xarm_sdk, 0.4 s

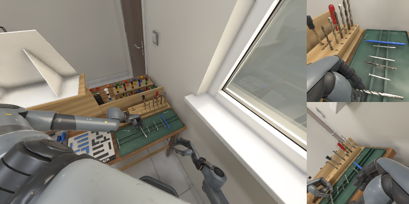R 364 -19 57, -9 98 -17, 99 6 -16, 30, tips 17 23 123, 26 70 125, 6 70 124, -15 70 121. L 419 235 17, -20 -43 -88, -98 13 16, 0, tips 16 -39 123, 24 -55 125, 6 -44 72, -13 -40 64. Base. Head 20 48. Camera 124 27 665, 63 23 -74, 34 -94 0
right.set_servo_cartesian([363.5, -18.8, 57.4, -137.5, -76.3, 51.6])
right.set_gripper_position(268)
right.move_thumb(17.0, 23.4, 123.5)
right.move_index(25.6, 70.1, 124.6)
right.move_middle(5.6, 70.3, 124.5)
right.move_ring(-14.7, 70.1, 121.2)
left.set_servo_cartesian([418.6, 235.1, 17.3, 169.9, -26.2, -93.0])
left.set_gripper_position(0)
left.move_thumb(16.3, -39.1, 123.2)
left.move_index(24.2, -54.6, 124.7)
left.move_middle(5.6, -43.5, 71.7)
left.move_ring(-13.2, -40.1, 63.7)
base.move(0.0, 0.0, 0.0)
head.move(20.2, 48.0)

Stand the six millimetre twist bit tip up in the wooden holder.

right.set_servo_cartesian([363.5, -18.9, 57.4, -137.4, -76.3, 51.6])
right.set_gripper_position(272)
right.move_thumb(17.1, 23.0, 123.8)
right.move_index(25.6, 69.7, 124.7)
right.move_middle(5.6, 69.9, 124.6)
right.move_ring(-14.8, 70.4, 121.2)
left.set_servo_cartesian([420.2, 233.8, 22.0, 170.2, -25.6, -94.2])
left.move_thumb(18.1, -47.3, 121.4)
left.move_index(24.2, -46.6, 121.7)
left.move_middle(5.6, -43.6, 66.7)
left.move_ring(-13.2, -40.1, 58.7)
